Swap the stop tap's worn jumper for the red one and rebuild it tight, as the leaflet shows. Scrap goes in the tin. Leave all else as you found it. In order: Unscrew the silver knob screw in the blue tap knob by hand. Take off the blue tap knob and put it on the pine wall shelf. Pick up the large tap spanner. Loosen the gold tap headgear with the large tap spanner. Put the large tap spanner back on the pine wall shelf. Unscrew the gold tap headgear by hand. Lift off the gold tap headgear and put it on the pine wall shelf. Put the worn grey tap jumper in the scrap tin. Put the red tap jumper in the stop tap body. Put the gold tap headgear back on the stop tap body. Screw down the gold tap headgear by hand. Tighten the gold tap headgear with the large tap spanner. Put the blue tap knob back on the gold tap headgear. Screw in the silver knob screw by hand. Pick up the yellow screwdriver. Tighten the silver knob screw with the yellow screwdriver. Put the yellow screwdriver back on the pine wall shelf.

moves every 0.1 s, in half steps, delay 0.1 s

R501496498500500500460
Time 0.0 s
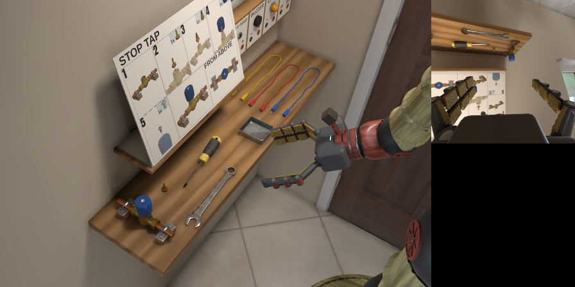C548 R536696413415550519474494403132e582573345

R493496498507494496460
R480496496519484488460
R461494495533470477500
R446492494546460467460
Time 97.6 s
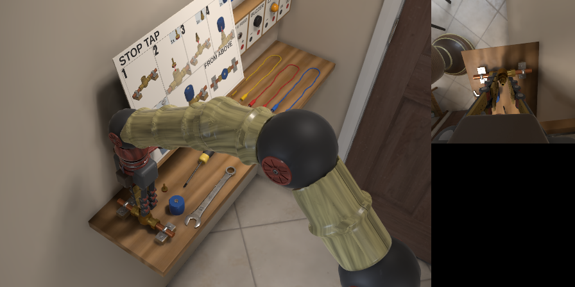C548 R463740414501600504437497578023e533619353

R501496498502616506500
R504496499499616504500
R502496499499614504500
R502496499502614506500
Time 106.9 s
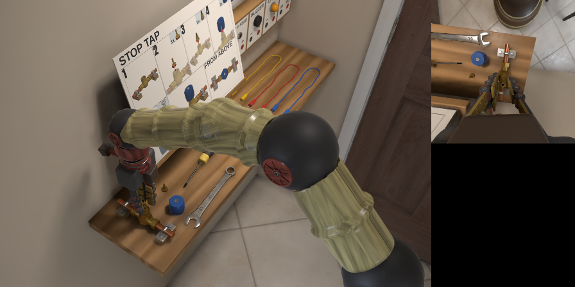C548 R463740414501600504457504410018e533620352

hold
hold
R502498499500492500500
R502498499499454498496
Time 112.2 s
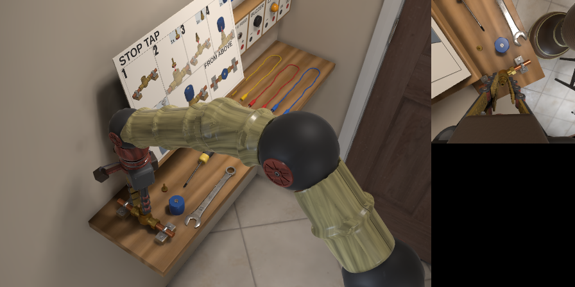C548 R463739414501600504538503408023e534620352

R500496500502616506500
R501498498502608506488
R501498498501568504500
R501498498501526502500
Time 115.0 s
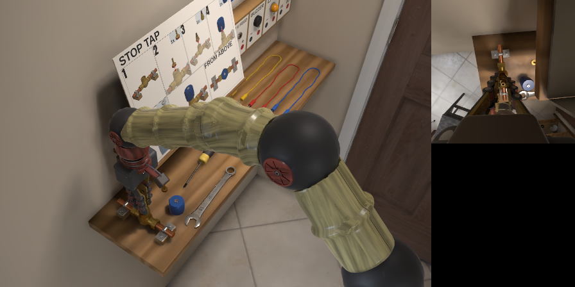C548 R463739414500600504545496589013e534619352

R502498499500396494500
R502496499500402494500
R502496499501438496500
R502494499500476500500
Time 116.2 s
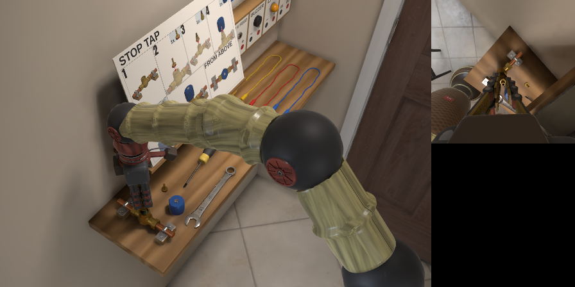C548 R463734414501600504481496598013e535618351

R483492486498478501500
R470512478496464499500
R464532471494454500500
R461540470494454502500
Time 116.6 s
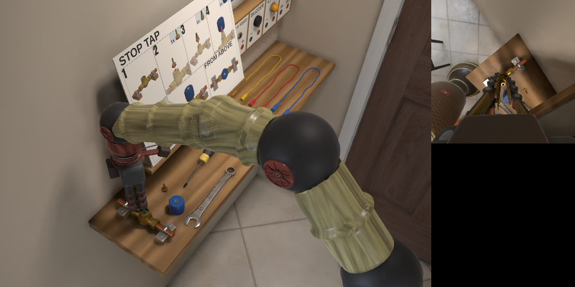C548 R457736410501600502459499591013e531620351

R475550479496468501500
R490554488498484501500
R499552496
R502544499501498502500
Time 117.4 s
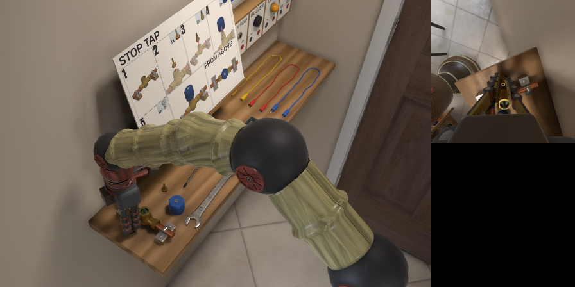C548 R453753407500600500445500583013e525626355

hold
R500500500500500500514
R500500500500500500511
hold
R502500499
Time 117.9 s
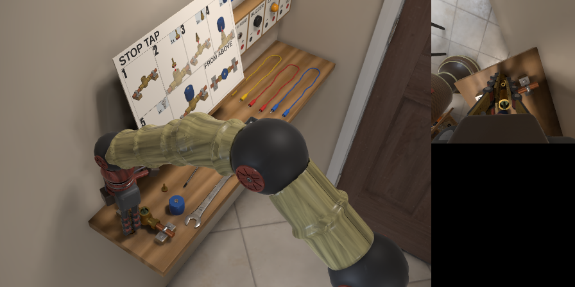C548 R453753408500600500445500583014e524626355

hold
hold
R502486499
R502462499
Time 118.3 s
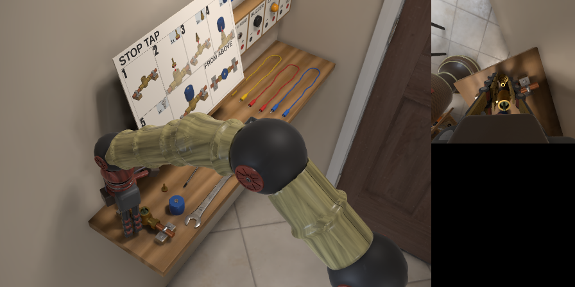C548 R453753408500600500445500583024e524626355

R504444499501504502500
R506440500501512502500
R511440503504532507500
R517442507506556513500
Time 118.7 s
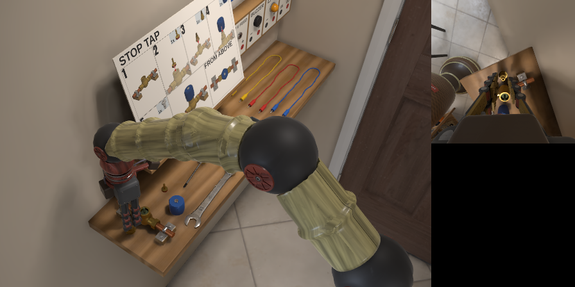C548 R454743408499600501450498587024e530621352

R524448509508576519496
R527460513507586523500
R527474513504588526500
R527486513502586529500e538478480
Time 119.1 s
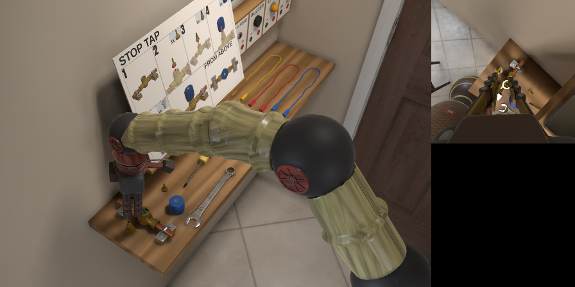C548 R458734410489599509495490599024e539616346

R524500511500578527500
R519508509499564523500
R516514505498550520500
R512510505498536515500
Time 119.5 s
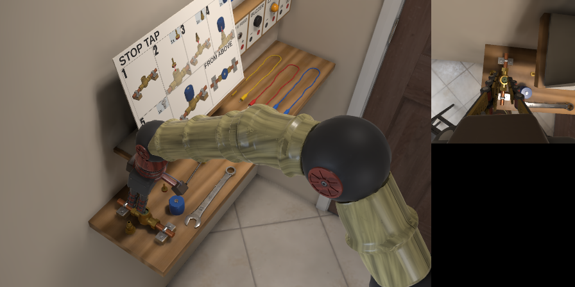C548 R462734412478596519550495586020e546612342

R509504501499522509500
hold
R504498499
hold
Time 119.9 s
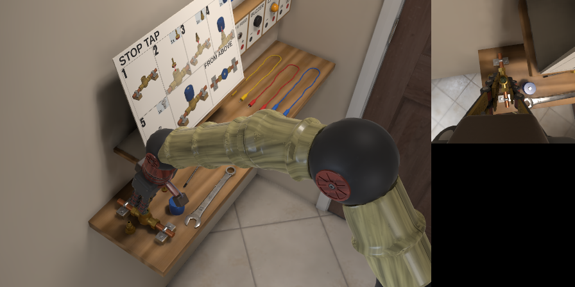C548 R464736413474594522565500576020e548612341

hold
hold
R498508501500500500496e495518504
R495520504
R495524504500500500500
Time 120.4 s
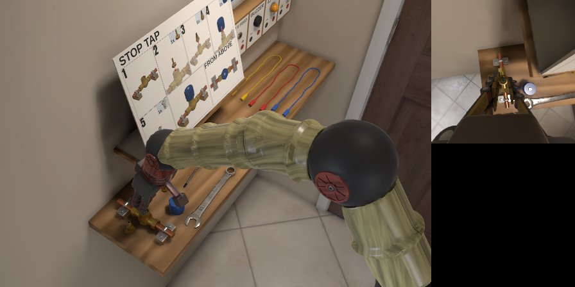C548 R464738413474594522565500576020e548613341

R494514506
R499514502
R499512502
hold
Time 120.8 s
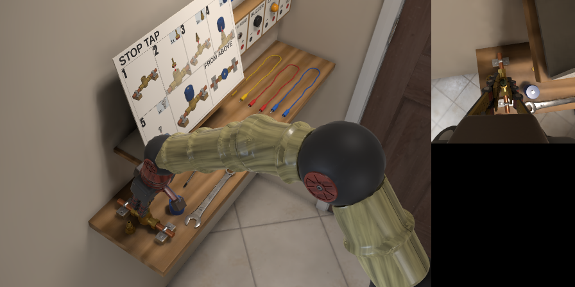C548 R462742414474594522565500576016e545616344

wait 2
R502496499500500500484
hold
R502498499
hold
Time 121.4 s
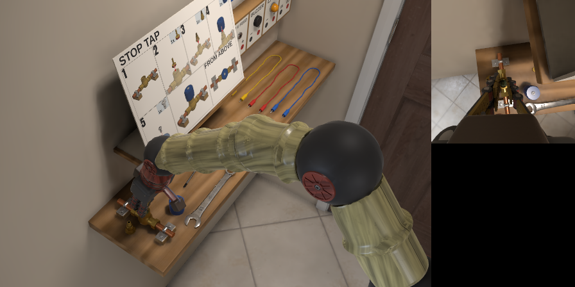C548 R462743414474594522565500576015e545616344

hold
hold
hold
hold
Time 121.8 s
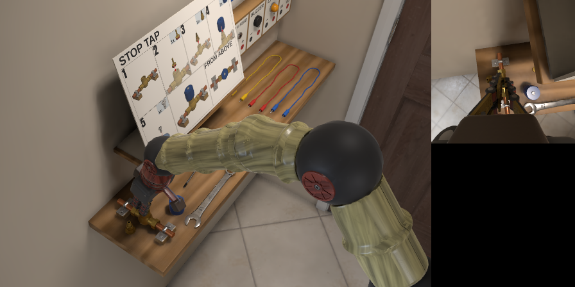C548 R462743414474594522565500576005e545616344

hold
hold
hold
hold
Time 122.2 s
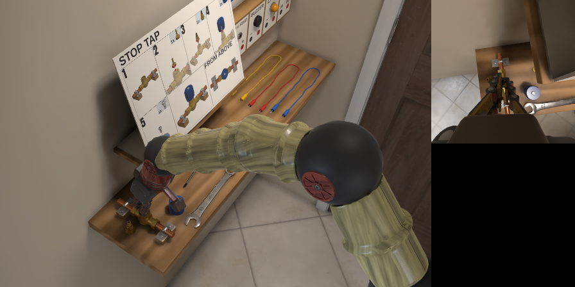C548 R462743414474594522565500576004e545616344

R502484499
R502470499
R502464499
R504468501
R517478507500504500500
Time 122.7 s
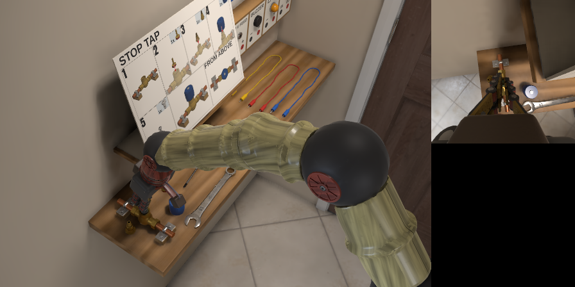C548 R462738414474594522565500576004e547614342

R531488520500508500500
R553498542500514500500
R568502565500518500500
R579506580500522500500
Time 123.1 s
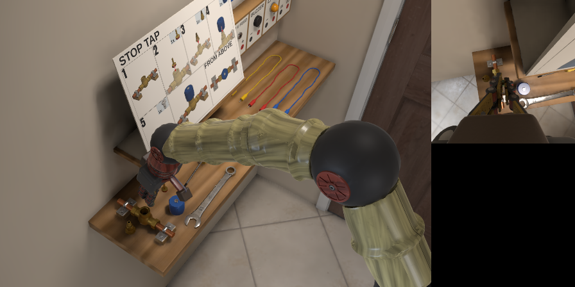C548 R468736419476594523569500572004e550614342

R585506585502524499500
R585506587501524498500
R585504585501524498500
R585504585501524498500
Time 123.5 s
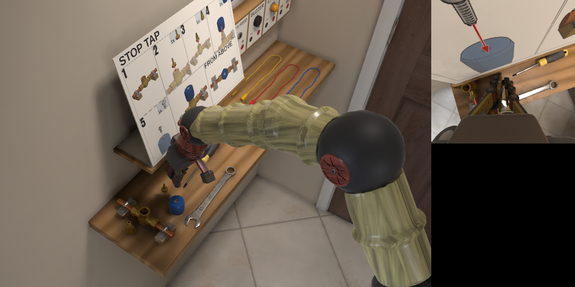C548 R485738436479594526580501560004e552614348

R587504584502524499500
R587504586504524499500
R587504584504524499500
R585504585501524498500
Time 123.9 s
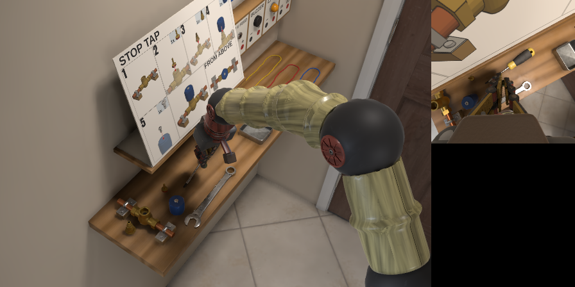C548 R503739454484594529589501546004e555617356

R585504585501524498500
R585504585501524498500
R585502585502522499500
R582500584502520499500
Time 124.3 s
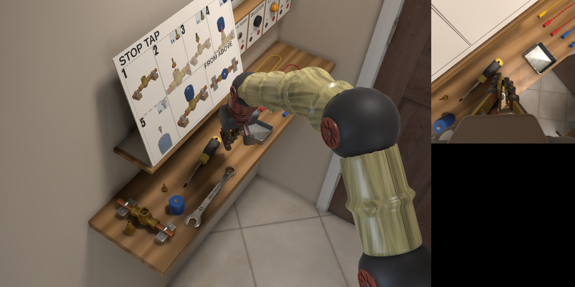C548 R520741472490594531595500531004e558620366

R577502581504516499500
R567500574504510499500
R555498563504506499500
R541498546502504499500
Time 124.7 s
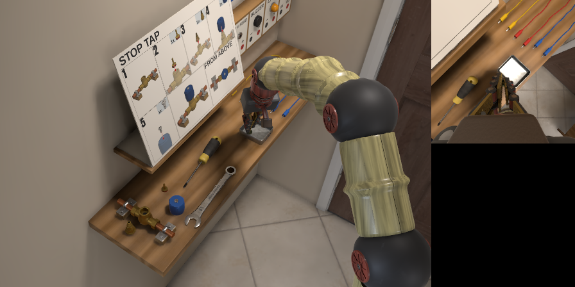C548 R536742489493594533598500520004e562625377

R528498529
R514496512
R505494503
hold
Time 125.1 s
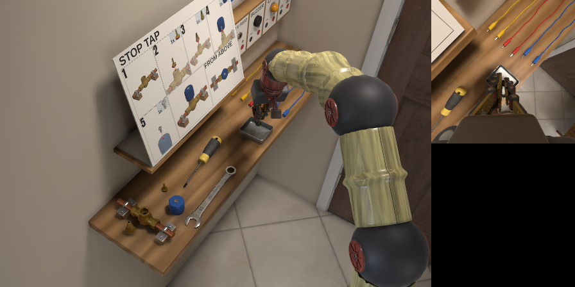C548 R542742497494594533598500518004e564628382

hold
hold
R498514501
R494530502
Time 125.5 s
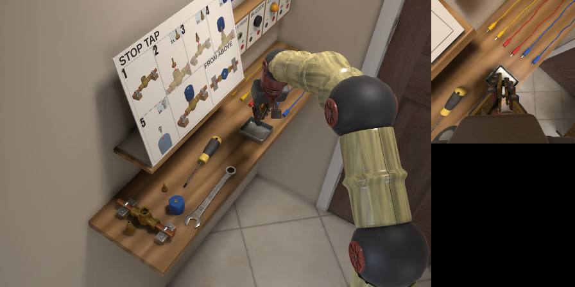C548 R542743497494594534598500518004e563629382

R492536502
R494526502502498499500
R499520498
R501516496
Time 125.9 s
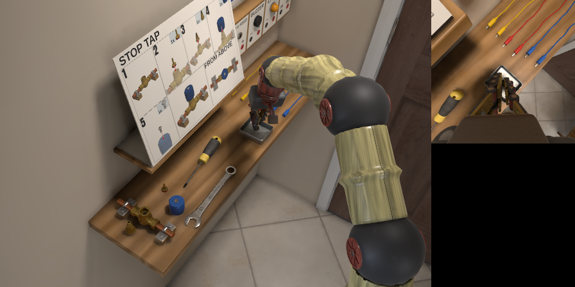C548 R541750498494594534598499519004e562631385

R501508496
hold
R501496498
hold
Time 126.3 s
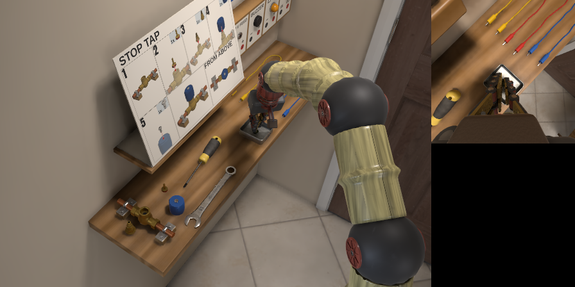C548 R541752498494594534598499519004e562632386

hold
hold
R501496498500500500514
R501496498500500500508
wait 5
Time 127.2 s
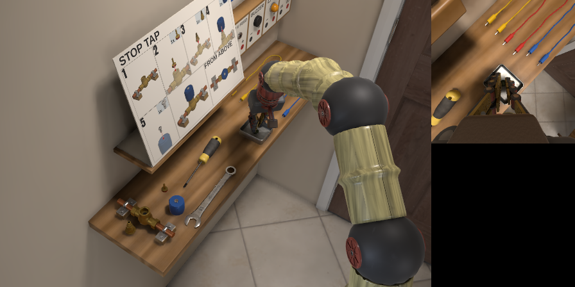C548 R541752498494594534598499519014e562632386

hold
R500486494
R502466487
R496452474501498502510
R482456462503492503500
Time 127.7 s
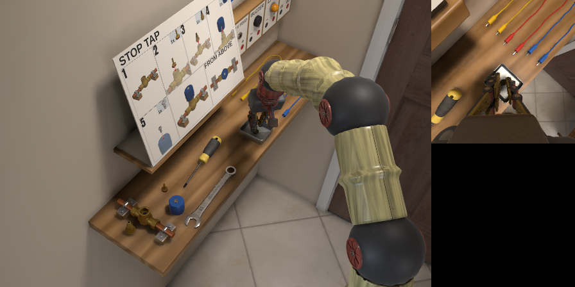C548 R541748496494594534598500519014e563629382

R459472448505484503500
R435486432507476504500
R420492422508472506500
R415494415509470508500
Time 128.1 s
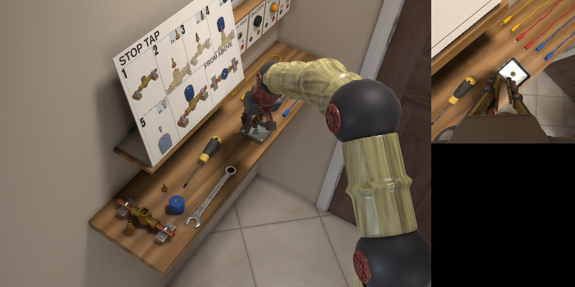C548 R533744487488592536596501529018e562624374

R413494416509468508500
R415494413509468508500
R413494416509468508500
R413494414509468508500
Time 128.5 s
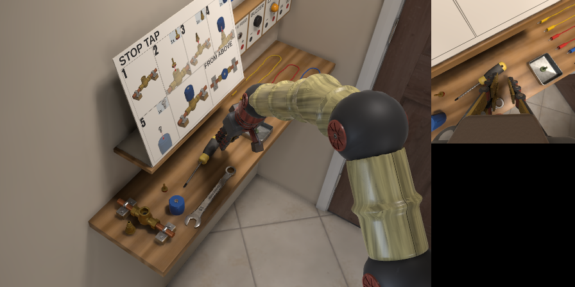C548 R513743467475589539586502552024e559619360

R413494414509468508500
R413494414509468508500
R413494416509468508500
R417494419509468508500
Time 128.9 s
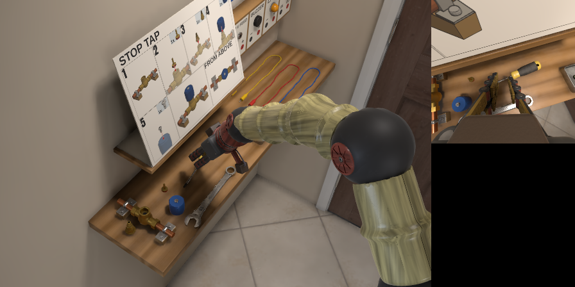C548 R494743450462584538572501569024e558619350

R427496432506472506500
R439506452504480505500
R455514476502486506500
R470522497
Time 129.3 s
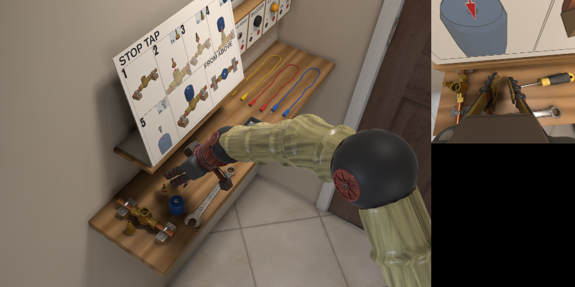C548 R480744438454581535559500580024e557623346

R485518505501498502500
R495508504
hold
hold
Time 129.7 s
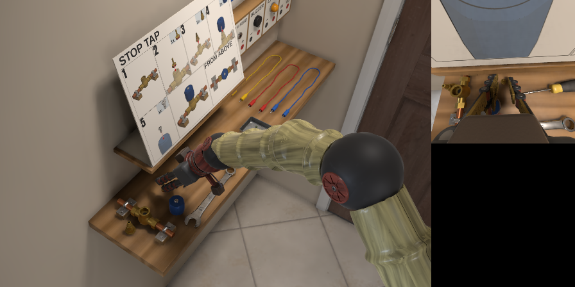C548 R477747439452581534558500581024e556625347

hold
hold
R497508503500500500492
R492518507
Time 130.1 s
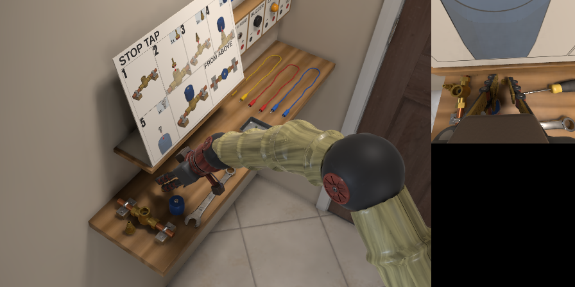C548 R477747439452581534558500582024e555626348

R492522507
R491516505
R494512502
R495508504
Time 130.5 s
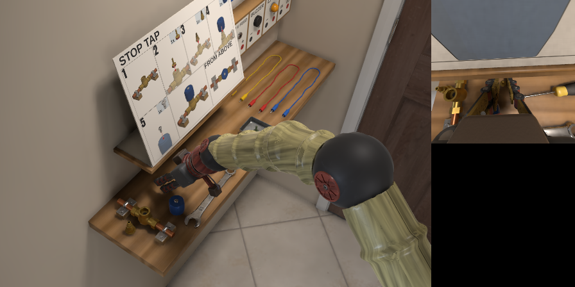C548 R475752440452581534558500582016e553628350

R496504501
hold
hold
R501496498500500500484
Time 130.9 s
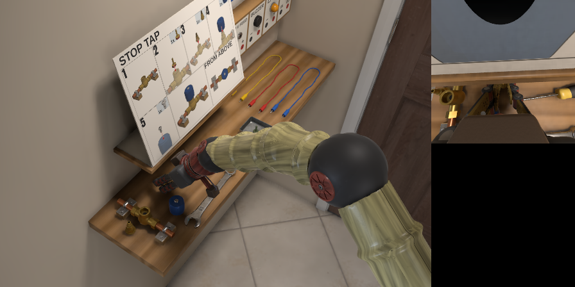C548 R474753441452581534558500582016e552629351

hold
hold
hold
hold
hold
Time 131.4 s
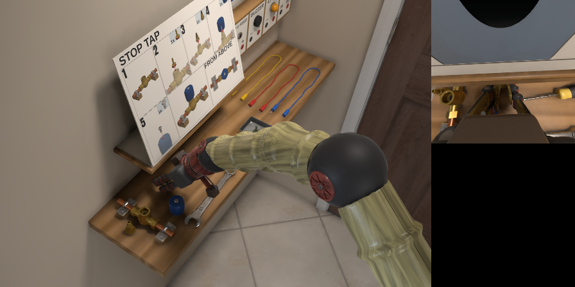C548 R474753441452581534558500582010e552629351

hold
hold
hold
hold
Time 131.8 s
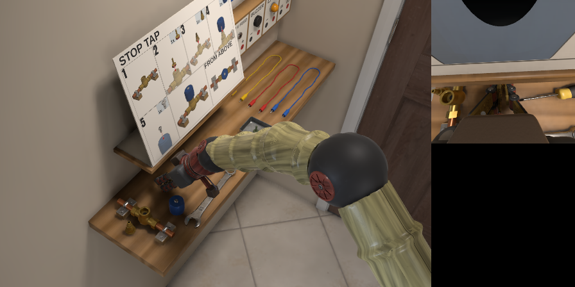C548 R474753441452581534558500582004e552629351

hold
hold
R501482496
R496468489500498500500
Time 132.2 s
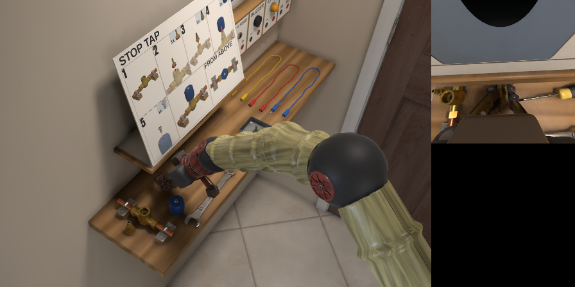C548 R474753441452581534558500582004e552629351

R486456469500492500500
R475452447500486500500
R465442427499480498500
R462438416499474498500
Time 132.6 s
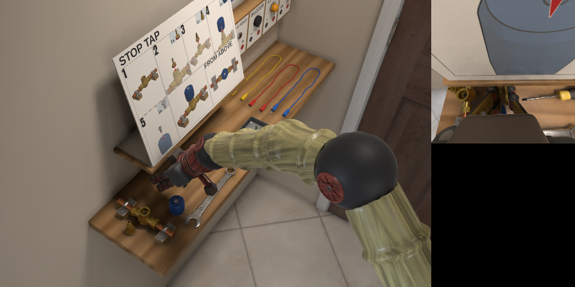C548 R470744434450581531552500585004e555623345

R463440415498468499500
R470452421498464501500
R485476444499462502500
R498500467499464502500
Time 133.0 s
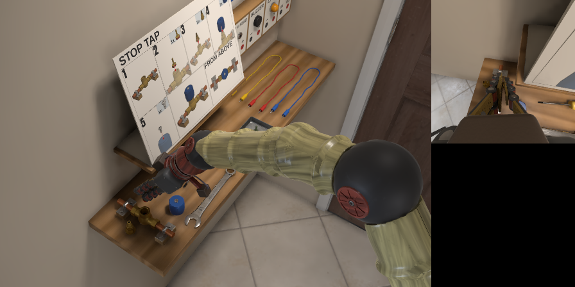C548 R463734419446582521535499594004e558619338

R504518486499476502500
R503522495
R501514498
hold
